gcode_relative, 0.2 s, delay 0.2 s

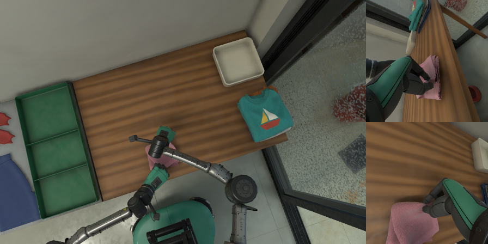R 588 -134 53, -27 16 -95, 79 -52 -31, 0, tips 9 35 125, 17 50 125, 7 45 63, -10 43 56, -22 42 51. L 475 -87 48, 48 0 -88, -26 96 -14, 0, tips 16 -36 126, 16 -53 126, 7 -44 66, -9 -40 58, -21 -40 53. Base. Camera 465 -191 1164, 16 -5 -99, -32 -95 0

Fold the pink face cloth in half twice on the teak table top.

T2 G91 G1 X3.1 Y6.4 Z1.7 A0.0 B-0.5 C-3.3 S0.0
T2 M100 (middle) 0.0 -1.0 -0.9
T2 M100 (ring) -0.9 -0.1 -0.2
